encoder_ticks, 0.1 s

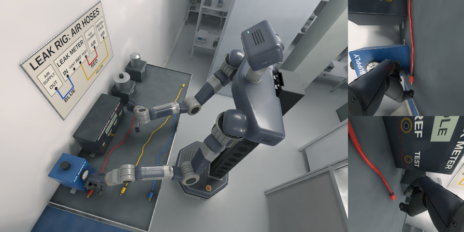R joints -44 56 8 39 -66 -90 22, 589 -12 53, -5 -77 -64, 100 -6 0, 14, tips 15 26 124, 15 67 126, 6 43 75, -10 40 66, -22 39 60. L joints 48 36 -26 71 17 -44 -65, 618 528 29, 32 70 -64, -91 41 0, 28, tips 15 -17 124, 15 -76 125, 6 -44 74, -10 -40 66, -22 -39 60. Torso joints 572. Base. Camera 264 626 943, 7 -58 -81, -97 -24 9
1547,2683,2144,2490,1297,1024,2298,14,15,26,124,15,67,126,6,43,75,-10,40,66,-22,39,60,2589,2453,1750,2856,2236,1549,1309,28,15,-17,124,15,-76,125,6,-44,74,-10,-40,66,-22,-39,60,572,0,0,2048

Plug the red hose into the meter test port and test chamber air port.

1551,2681,2143,2453,1298,1037,2335,14,15,26,124,15,67,126,6,43,75,-10,40,66,-21,39,59,2573,2443,1759,2840,2193,1576,1346,10,16,-33,121,16,-62,122,6,-44,71,-10,-40,63,-21,-40,58,572,0,0,2048
